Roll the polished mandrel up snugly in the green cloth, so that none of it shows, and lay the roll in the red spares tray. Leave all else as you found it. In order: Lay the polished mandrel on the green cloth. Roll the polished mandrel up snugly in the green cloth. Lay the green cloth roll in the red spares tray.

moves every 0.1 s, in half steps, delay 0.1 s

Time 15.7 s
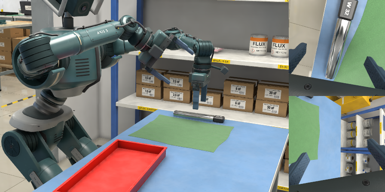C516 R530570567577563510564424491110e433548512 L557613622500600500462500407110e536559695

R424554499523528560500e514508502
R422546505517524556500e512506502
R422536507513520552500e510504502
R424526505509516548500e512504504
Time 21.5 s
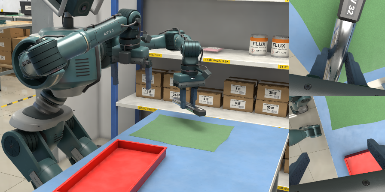C516 R492584568505599509589500454110e438550513 L543612606500600500408500461032e536558682

L478498474500538500500
L478498476500538500500
L478498476500538500500
L478496474500538500500
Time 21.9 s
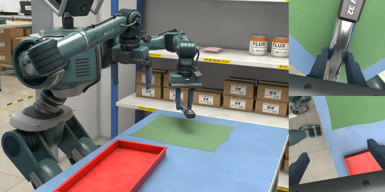C516 R492584568505599509589500454110e438550513 L539612601500600500401500488032e536559677

L478496474500538500500
L478496474498538500500e494492474
L478498474498538500500
L478500474500538500500
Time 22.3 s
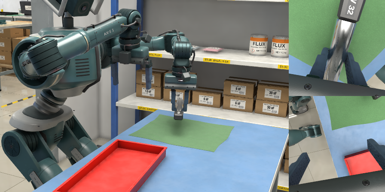C516 R492584568505599509589500454110e438550513 L534612596500600500401500516032e535559671

L478506476500538500500
L482524480500532500500
L486542486500522500500
L494546494500512500500
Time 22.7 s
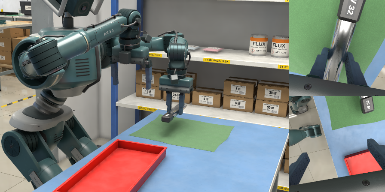C516 R492584568505599509589500454110e438550513 L530614591500600500409500541032e534560666

L498534498
L500516500
hold
hold
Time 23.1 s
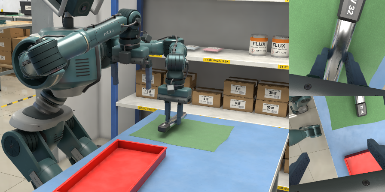C516 R492584568505599509589500454110e438550513 L529621590500600500411500546032e534564665

L500502500
L500506502
L500516502
L502520504
L502518504
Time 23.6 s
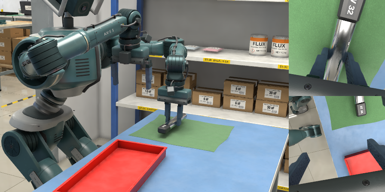C516 R492584568505599509589500454110e438550513 L529623590500600500411500546032e534565666

L500510502
L500504500
hold
hold
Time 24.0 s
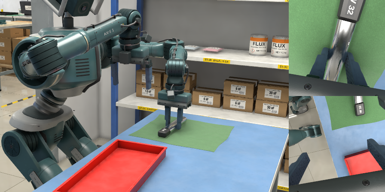C516 R492584568505599509589500454110e438550513 L529626590500600500411500546032e534567666

hold
R502510504500500500460 L500498500500500500523
R506522508498500502460 L500496500
R512544518496500504460 L500488500
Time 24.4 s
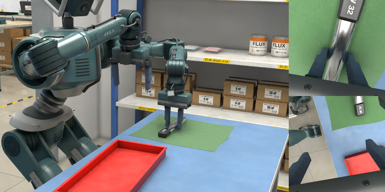C516 R492585568505599509589500454100e438551513 L529626590500600500411500546039e534567666

R518560524492500504460 L498478504
R521574530492500504468 L496462516e504476518
R523578532492500504500 L491454534e507472534
R521580532492500504500 L485468564e511476560
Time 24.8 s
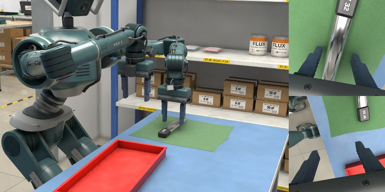C516 R496598573502600504589500455064e445554515 L529620592501600500411500546055e534564667

R519580530494500502500 L476492590
R517576530 L470506601
R516568526498500500500 L468508593
R512554520 L467512567
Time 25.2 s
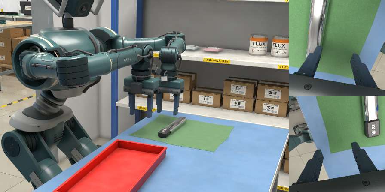C516 R500614580500600501589500455055e454560520 L524618610501600500411501546055e536562683

R508536512 L469514537502500502500
R502516504 L480510512
L492504504
L498500500
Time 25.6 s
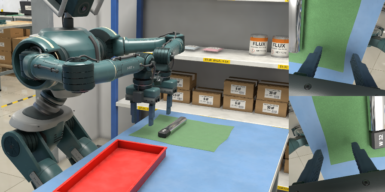C516 R501620582500600500589500455055e457564522 L519620617500600500411500546055e537563691

hold
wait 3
L500502500
hold
hold
